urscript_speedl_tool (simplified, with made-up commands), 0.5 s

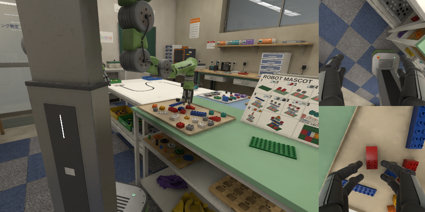R 200 320 1119, 0 100 0, -36 0 -93, 42, tips 18 -29 147, 18 29 147, -18 29 147, -18 -29 147. L -426 213 1183, 0 100 0, 96 0 -27, 126, tips 18 74 147, 18 -74 147, -18 -74 147, -18 74 147. Base. Camera 369, 0 30 95, 100 -1 0

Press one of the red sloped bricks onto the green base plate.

right: speedl(in_tool([0.000, 0.001, 0.044, 0.00, 0.00, 0.00]), a=5)
right: rq_move(202)
right: set_thumb([0.000, 0.017, 0.000])
right: set_index([0.000, -0.018, -0.001])
right: set_middle([0.000, -0.018, -0.001])
right: set_ring([0.000, 0.017, 0.000])
left: speedl(in_tool([0.000, 0.000, 0.000, 0.00, 0.00, 0.00]), a=5)
left: rq_move(0)
left: set_thumb([0.000, 0.000, 0.000])
left: set_index([0.000, 0.000, 0.000])
left: set_middle([0.000, 0.000, 0.000])
left: set_ring([0.000, 0.000, 0.000])
set_base([0.000, 0.000, 0.000])
